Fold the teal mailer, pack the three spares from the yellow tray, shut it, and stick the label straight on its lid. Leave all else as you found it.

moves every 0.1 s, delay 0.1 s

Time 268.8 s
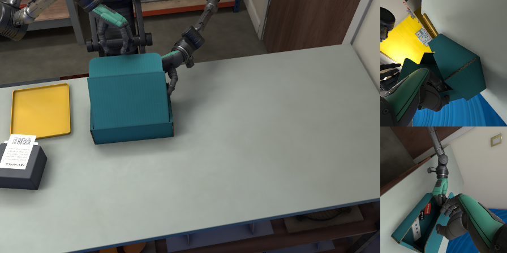C556 R448717469494588454599512510030t515524624i521569625m504569626r488570621l472572610e358720498 L484746450507510401600493506003t514469623i519454624m504446624r487431621l473433609e526742577

R500506495 L500502502t500502500i499499500m500497500r500497500l500497500
R499503497500500500500 L499502521501500502500t500502500i498497501m500497500r500497500l500496500
L499503541503500505500t501505500i498489501m500493501r500494500l500494500e509488549
L509502547506498506500t501511500i499473499m500487501r500489501l500490500e512481555
L521499538509496506500t501515500i502468498m500485501r500485501l500486500
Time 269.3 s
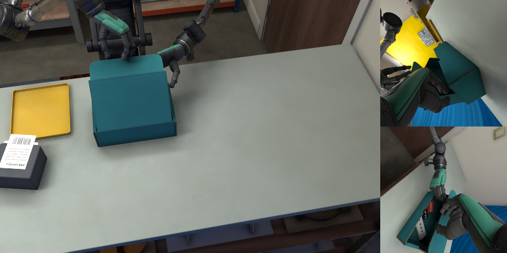C556 R448719467492589456599513508030t515524624i521569625m504569626r488570621l472572610e360720498 L485747462506513401600497506014t514474624i517449625m504440624r487426621l473427609e529740585

L533496522514495504500t501518501i502474500m500484501r500483501l500484500
L539493507517494503500t501519501i501480502m500483501r500484500l500485498
Rm501500499 L532487491518492502500t500519501i502485502m500481501r500483499l500486496
L521482479518490501500t500517499i502484501m500479500r500489499l500488495
R499502499 L511477470518488501500t500511499i502488500m500485500r500492500
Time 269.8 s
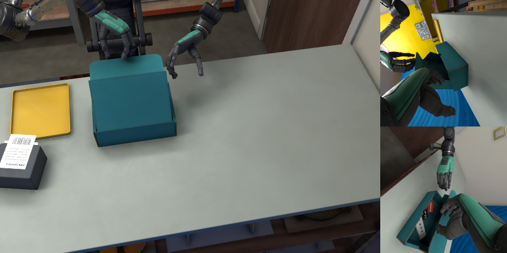C556 R449719467492589456599513508030t515524624i521569625m504569625r488570621l472572610e360720498 L503744469515539409599500516075t515502625i519411626m504413626r487400622l473404606e540727595

L507476466517487502500t500504499m500491499r500495500l499495498
L505475465517487503500t500499500l499499500
Rm500501501 L505476465517488503500r500499500l500501501
L502478464517488502500t500498500r500502500l500502501
Rm499501501 L498481464516488501500r500503500l500502501
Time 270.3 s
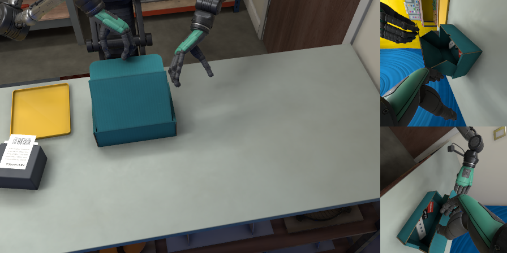C556 R449719467492589456599513508030t515524624i521569625m505569625r488570621l472572610e360720498 L506732453530564430593495536090t515507624i520401626m504401625r487393622l472398604e541727567

L490487465516488501500r500504500
L481493465516488500500r500504500
L471502465516489498500r500504500
L464508465516489497500
L460511465516488497500
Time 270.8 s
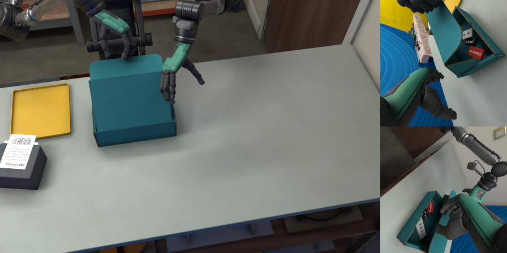C556 R449719467492589456599513508030t515524624i521569625m504569625r488570621l472572610e360720498 L498729437543580459584481550090t515506624i520401626m504400625r487400622l472402605e529721535

L458512465515488497500
L458513464515489497500
L460515465515490498500
L466526474513493498500
L474538484510497497500
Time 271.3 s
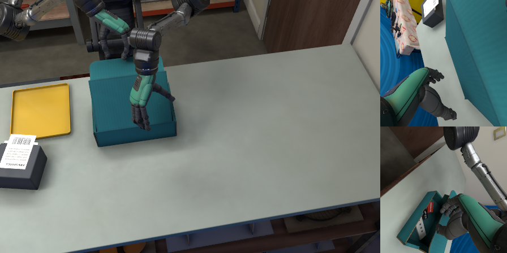C556 R449719467492589456599513508030t515524624i521569625m504569625r488570621l472572610e360720498 L478734422553584492571460558090t515506624i520401626m504400625r487400622l472402605e501707511

L485532492506500498500
Rm501500501 L494515495
hold
hold
Rm500501500 L499503496
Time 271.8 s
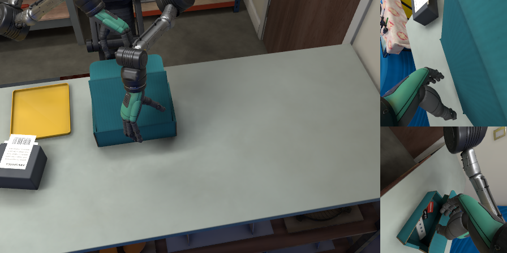C556 R449719467492589456599513508030t515524624i521569625m504569626r488570621l472572610e360720498 L473743421556583499569454555090t515506624i520401626m504400625r487400622l472402605e489703508

hold
hold
R499501499
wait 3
R496506495497498499500m500500499 L496509505501499499500
R493510492493497498500 L493515512503499499500
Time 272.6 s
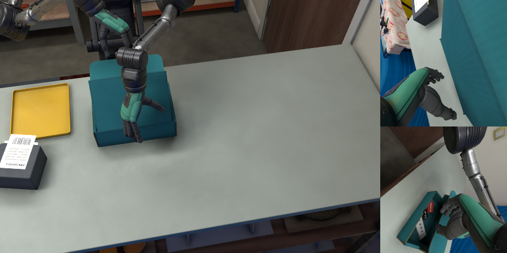C556 R449719468492589456599513508030t515524624i521569625m504570626r488570621l472572610e360720498 L473743421556583499570454555090t515506624i520401626m504400625r487400622l472402605e490703508

R493517495489498498500 L494514510502499499500
R495522501487499498500 L497506502500499500500
R497525504486500498500m500500501 L499503498499498501500
R498525504486500497500
R499525501487500497500 L499502498499498501500
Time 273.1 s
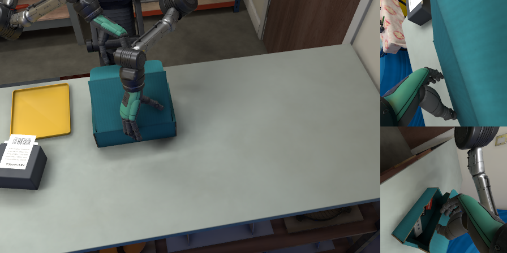C556 R447726467496579439599511508030t515524624i521570625m504570625r488570621l472572610e351725504 L471747425556583501568453556090t515506624i520401626m504400625r487400622l472402605e492708510

R499525498488500498500
R499524495492500499500 L499502498499499501500
R499524493496500499500 L499503497499499501500
R499524491499499499500m500502501 L499503498499498501500
R499523489501498499500 L499503498
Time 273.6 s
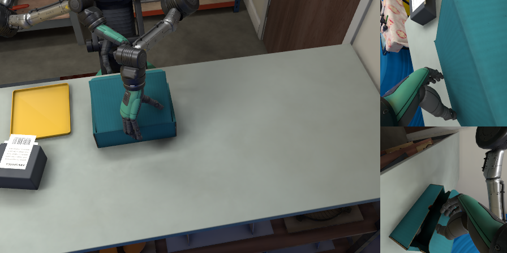C556 R447737466498568426599509506030t515524624i521570625m504568625r488570621l472572610e345730511 L471747426555584500568456559090t515506624i520401626m504400625r487400622l472402605e493709511

R498523489502498498500 L499503498499498500500
R497522490502498498500 Li501500500
R497516492502498499500m499502501 L499503498500499501500
Rm499500500 L498502498500500501500i502501500
Rm500499499r499501501
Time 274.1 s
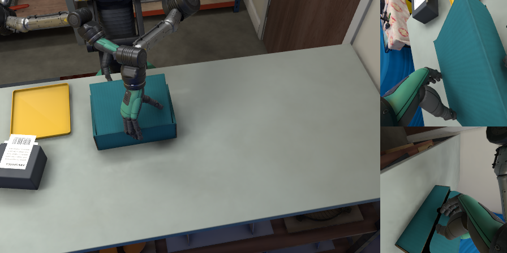C556 R447746463503568427599506510031t515524624i521569625m504570626r488569621l472572610e341730514 L471748426554584500566457562091t515506624i519400625m504400625r487400622l472402605e494711511

R499503496501501500500 Li503502500
Rr499502502 Li503502501
R498503496
hold
Rr500503501
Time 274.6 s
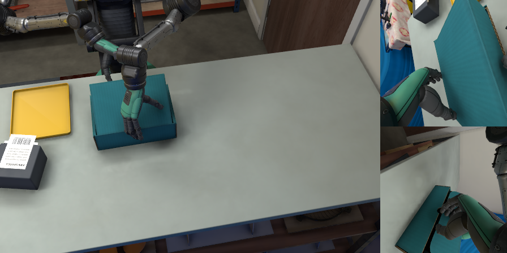C556 R447746463504569427599506511030t515524624i521569625m504569625r487569621l472572610e341731514 L471747426554584500566458562091t515506624i521399625m504400625r487400622l472402605e494711511

L498503498i503503501
R499503495 L497504499499497502500
R499503493r500503501 L496504500496493505500
R500506493 L497505500495492507500i502503501
R499510495 L498505500495494507500
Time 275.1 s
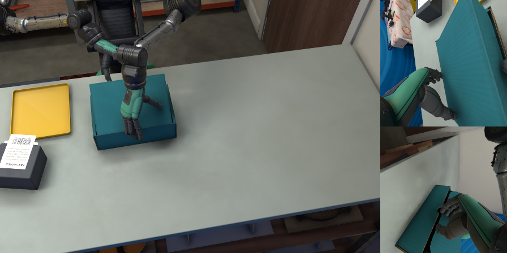C556 R447746462504569427599506511030t515524624i521569625m504569625r487569622l472572610e341730514 L471748426551586501564462567090t515506624i521401626m504400625r487400622l472402605e495713512

R499510496 L499506501496495507500
L500507501496496507500t505499501i501501500
R499503497 L500508501497497507500t507499501
R499501500r499503501 L501509501497497507500t510498502
R498501505 L501510501497497508500t512497502
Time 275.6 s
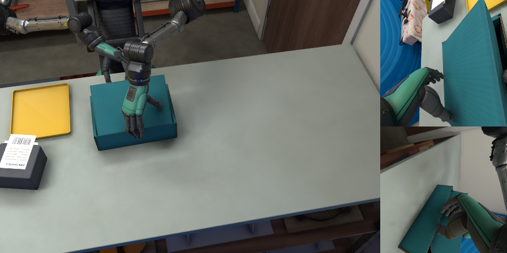C556 R447749462504569428599506510030t515524624i521569625m504569625r488570622l473572610e341731515 L470748427542591498561474575091t507507623i522402626m504400625r487400622l472402605e499717515

R497500509l500500499 L502510501497497509500t514497502
R496496513 L502511500497498511500t513499501i500500499m500501500l500499500
R495491515r500499499 L502510498496498512500t506495502i499502500m500502500r500506500l500504502
R495487517r500498499 L501511498497498510500t503490502i498504500m500503500r500502500l500501500
R495487516l500500501 L500512498t501498500i499498500m500499500r500499500l500499499
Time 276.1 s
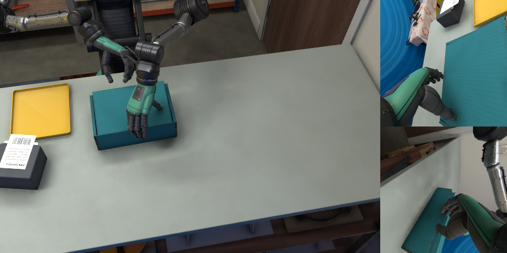C556 R446747468503569427599506510030t515524624i521569625m504569625r487572623l473572609e339731517 L471751427528596495561486578091t514508624i522403625m504401625r487401622l472402606e503722520

R496492511 L499511498t502498500
Lm500498500
Lt504497501
Lt505495501
Lt506494501
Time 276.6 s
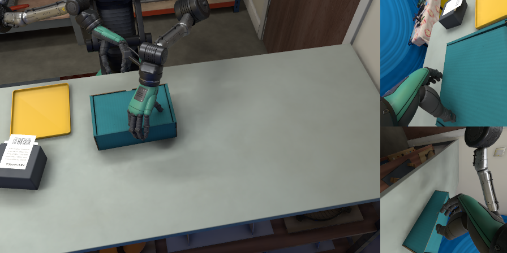C556 R445742474503569428599506510030t515524624i521569625m504569625r487571622l473572610e338731517 L471752427524597495560489579093t512509623i521401625m504401625r487401622l473404607e503724521

Lt506494502
R500502498 Lt507493502
hold
R500502497 Lt507492502
Lt508492502
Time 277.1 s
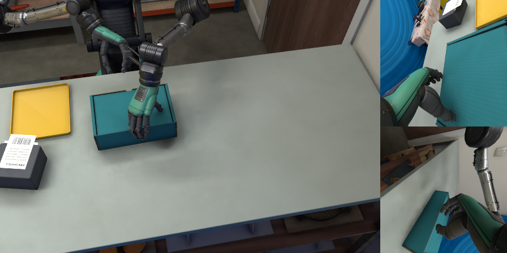C556 R445742474503569428599506510030t515524624i521569625m504569625r487571622l473572610e339731517 L471752427524597495560489579092t513508623i521401625m504401625r487401622l473404606e503724521

Lt508492502
Lt508491502
R496502496500500497500t500503500i500497500m500497500r500496500l500497500 L499505497t508491502
R487501490501501490500t500504500i500498500m500499500 L501497495t509490502
R478501484501502484500t499500500i500499500r500499500l500499500 L503488494
R474500481501503481500t500502500i500499500m500499500r500499500l500499500 L505481494499502501500t505492502
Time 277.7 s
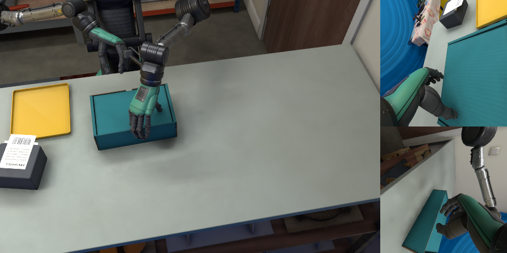C556 R442742471508569428600497509025t515527624i521567625m504568625r487567622l473569610e335730519 L472751427524597495560489579086t519502625i521401625m504401625r487401622l473404606e503723520

R474500482501503481500t500508498i500495499m500497500 L508480499499506500500t497497500i500504500m500505500r500504500l499505502
R475500483501503481500t500501500i500499500m500501500 L515484508499512500500t494495499i500510500m500511500r500510500l499510503
R475501483501504481500m500500501 L520490514499516501500t494494498i500512500m500512500r500512500l499513502
R475501482501505481500 L521492516499518501500t496493499i500511500m500512500r500512500l500511500
R474501481501506482500m500499500 L520492516500519500500t498491499i500512500m500512500r500512500
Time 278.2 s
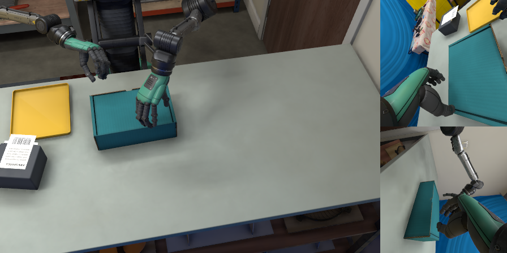C556 R430741463527564428593464503023t515529624i521566625m504567625r487567622l473569610e319722532 L479742430521597489574491567066t516493625i521412625m504412625r487411622l473417610e509721521

R472502480502508483500 L520492517500519500500t499489500i500512500m500512500r500512500l500508499
R471503480504509484500 L520492516500519500500t500489500i500512500m500512500r500512500l499505500
R472503480505511485500 L520492515500519501500t500490500i500512500m500512500r500512500l499505500
R472504480505513486500 L520492515500519501500t500491500i500506500m500505500r500505500l500505500
R472505480506514488500 L520492515500518500500t500497500i500505500m500505500r500504500
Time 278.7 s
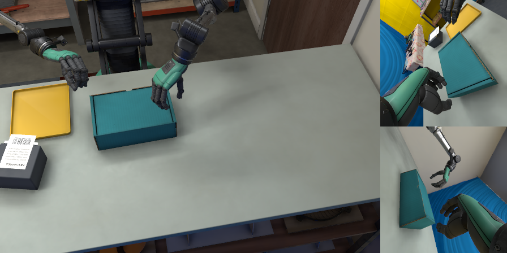C556 R415740453533559426576437484024t515528624i521566625m504566625r487567622l473569610e316726547 L490736439515597480593493536031t515477624i521431626m504431625r487430622l472427609e520720527

R472505480507514489500 L517493513500515500500t500497500m500502500r500502500
R472505480507514489500 L509497506500509500500i500503500m500501500
R471505481507514489500 Lt500499500i500501500m500501500
R471504481507514489500 L499502498t500499500
R472504480507514489500 Lt500499500i500499500
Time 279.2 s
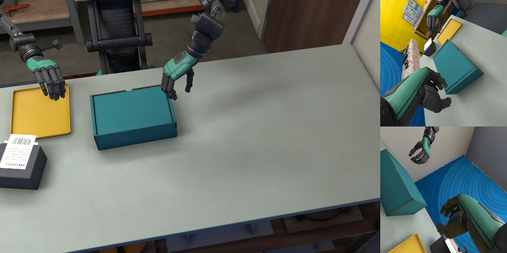C556 R401742445527561426557428462024t515528624i521566625m504566625r487567622l473569610e321733555 L495734443512597477597493522027t515475624i521433626m504432625r487432622l473430609e523719528

R473505480507514488500
R473505480507514489500
R472505480507514489500
R473507476507513490500
R477514469506511491500
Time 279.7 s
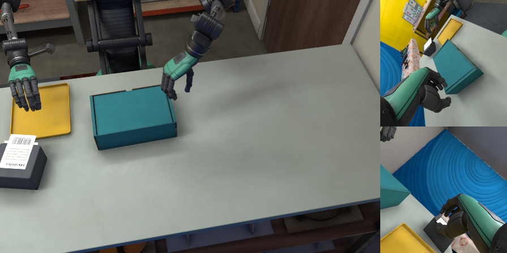C556 R387743435522565427530425442024t515528624i521566625m504566625r487567622l473569610e332743559 L495734443512597478597493522026t515474624i521433626m504433625r487432622l473430609e523719528

R484517468504508494500
R492513480
hold
hold
hold
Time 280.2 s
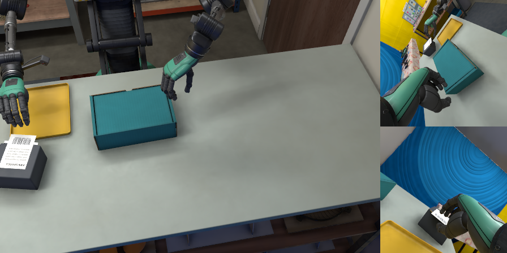C556 R381748426521567429519426436024t515528624i521566625m504566625r487567622l473569610e339747553 L495734443512597478597493522026t515474624i521433626m504433625r487432622l473430609e523719528

hold
hold
R499503498 L499503497
R499503499 L498503496
R499503499
L499502498
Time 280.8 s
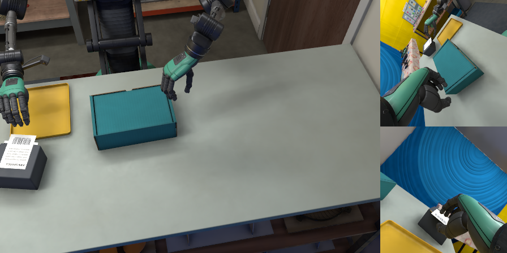C556 R381748426520567428519426436024t515528624i521566625m504566625r487567622l473569610e339747554 L495734443512597478597493522026t515474624i521433626m504433625r487432622l473430609e523719528

hold
hold
R498509494493500497500
R497515488486500495500
R497517485484500494500
R497513483485500495500
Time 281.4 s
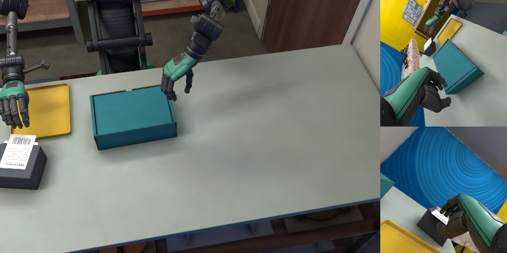C556 R380750424522559423516419443024t515528624i521566625m504566625r487567622l473569610e339747554 L495734443512597478597493522026t515474624i521433626m504433625r487432622l473430609e523719528

R498509481489500496500
R498506481494500498500
R499503487
hold
hold
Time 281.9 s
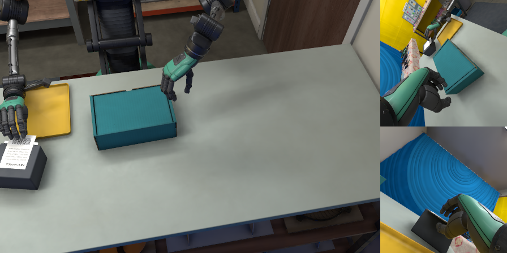C556 R380752416525544414512410457024t515528624i521566625m504566625r487567622l473569610e341747546 L495735442512597478597493522026t515474624i521433626m504433625r487432622l473430609e523719528

Rt500502500i500498500m500497500r500497500l499497500
R499503498500500499500t500504500i500496500m500495500r500494500l499495500
R499503498t500504500i500495500l500494500
Rt500504500i500495500m500495500r500494500l500494500
Rt500504500i500495500m500495500r500494500l500494500
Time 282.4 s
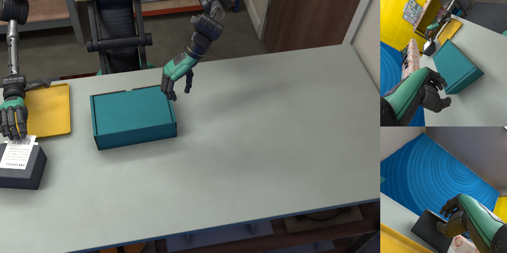C556 R380752416525544414512410457017t515531624i521563625m504562625r487562622l472564610e341747546 L495735443512597478597493522026t515474624i521433626m504433625r487432622l473430609e523719528

Ri500495500m500495500r500494500l500494500
Rt500504500i500495500m500495500r500494500l500494500
Rt500504500i500495500m500495500r500494500l500494499
Rt500504500i500495500m500495500
Rt500504500i500495500m500499500r501498499
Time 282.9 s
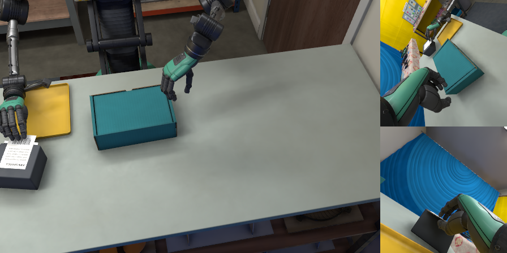C556 R380752416525544414511410457005t515536624i521556626m504555626r487553622l472555610e341747546 L495735443512597478597493522026t515474624i521433626m504433625r487432622l473430609e523719528

Rt500504500m500501499l500499500
R499503498500500500500t500505500i500499499m500501499
Rt500503499i499496499m500498499l500497500
Rt500507498i499494498m500496500l500496500
R500503498t501510496i499491497m500495499
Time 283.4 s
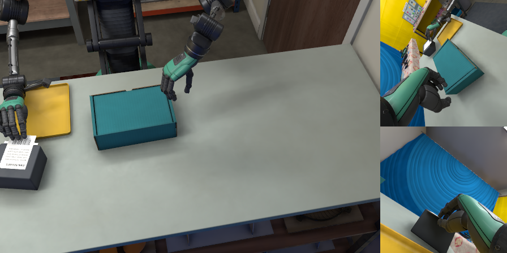C556 R380752416525544414512410458001t515539625i521554626m504555625r488552622l472552609e341747546 L495734443512597478597493522026t515474624i521433626m504433625r487432622l473430609e523719528

Rt501512496i499491497
hold
Rt501511496
hold
hold
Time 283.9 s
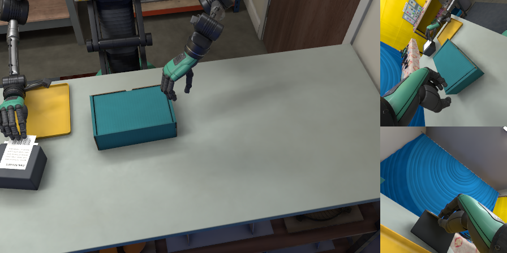C556 R380752416525543413512410458000t515539624i521553626m503553626r488552621l472549609e341747546 L495734443512597478597493522026t515474624i521433626m504433625r487432622l473430609e523719528

R499498497m501496498
R499492497
R499486495
R499483495
R499477494
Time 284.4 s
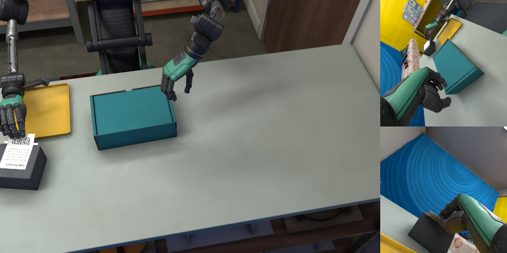C556 R380749415525544414512410458000t515541624i521552626m504551625r488552621l472549609e341747546 L495735443512597478597493522026t515474624i521433626m504433625r487432622l473430609e523719528

R499473494
R501465495
R506461499
R523473507498498500500
R540490515496496500500
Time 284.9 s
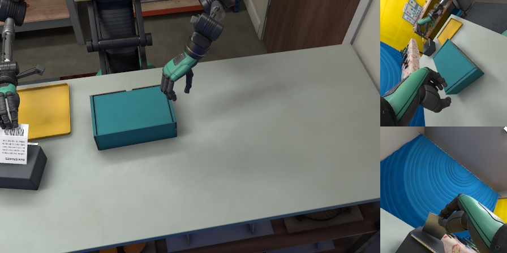C556 R381732414525544414512410458000t515541624i520552626m504552625r488552621l472549609e341746543 L495734443512597478597493522026t515474624i521433626m504433625r487432622l473430609e523719528

R551501519496494500500
R553502520496494499500
R553502520496494499500
R553502520496494499500
R553502520496494499500
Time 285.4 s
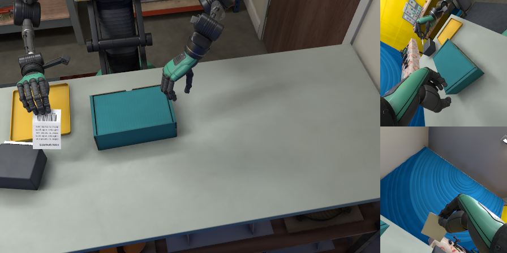C556 R405729423532538413515408465000t515541624i520552626m504552625r488552621l472549609e353752547 L495735443512597478597493522026t515474624i521433626m504433625r487432622l473430609e523719528

R552503520496494500500
R552503520496494500500
R552502520496494499500
R552503520496494499500
R552502520496494500500
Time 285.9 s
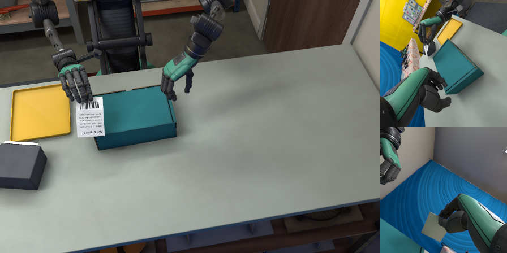C556 R433728433541531414517405473000t515541624i520552626m504552625r488552621l472549609e367755551 L495735443512597478597493522026t515474624i521433626m504433625r487432622l473430609e523719528

R552502520496494500500
R549502519496494499500t501508497i500492497
R531502512
R511502504
R500502499
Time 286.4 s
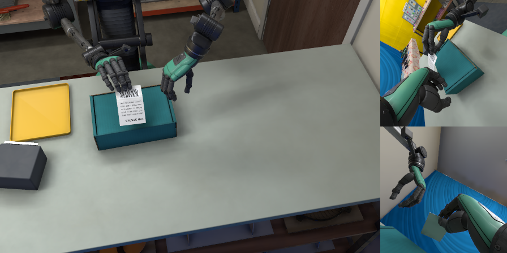C556 R458728443549525416518403482000t515541624i521551626m504552625r488552621l472549609e379756553 L495735443512597478597493522026t515474624i521433626m504433625r487432622l473430609e523719528

hold
R499504499 L496502497
R498510501 L483505490501499502500
R497517505500500501500 L468509482502498504500
R496520507 L459511477502497505500
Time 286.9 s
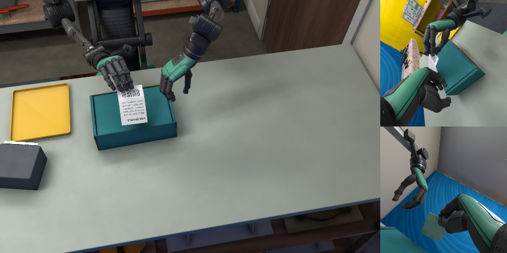C556 R458729443549525416519403482000t515540624i521551626m504552625r488552621l472549609e379756553 L493735441511597478597494523026t515474624i521433626m504433625r487432622l473430609e521719527

R496520509 L457511476501497504500
R496519510 L458510477501497504500
R496519510501500500500 L459511478501497505500
R497519509503500501500 L460512479501497505500
R497519507504500501500 L463514480500497504500
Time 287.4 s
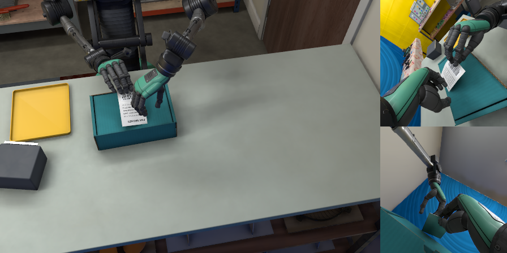C556 R456738449548526416519404481000t515540624i521551626m504552625r488552621l472549609e376756558 L471740432505598482596501527026t515474624i521433626m504433625r487432622l473430609e508718519

R498513504 L475517487500498503500
Rt501506498i499495498m500498499 L488519494
Rt500502499i500498499m500499499 L496519498
Rt500499500i500501500m500501500r500501500l500501500 L499517499
Rt500499500i500501500m500502500r500502500l500502500 L499512499
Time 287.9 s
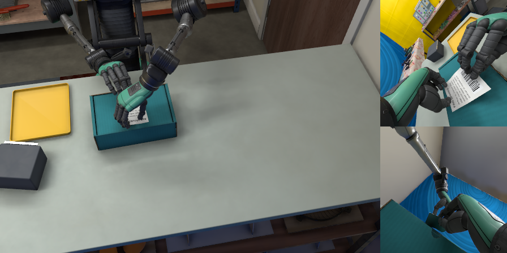C556 R456743451548529417520405478000t515540624i521552626m504552625r488552621l472549609e376756561 L460747427501598483595504530026t515474624i521433626m504433625r487432622l473430609e501719517

Rt500498500i500502500m500503500r500503500l500503500
Rt500498500i500503500m500503500r500503500l500503500 L500507498
Rt500494500i500507500m500506500r500507500l499507500
Rt501491500i500509500m500507501r500508500l499511500 Lt501499500
Rt501490500l500509500
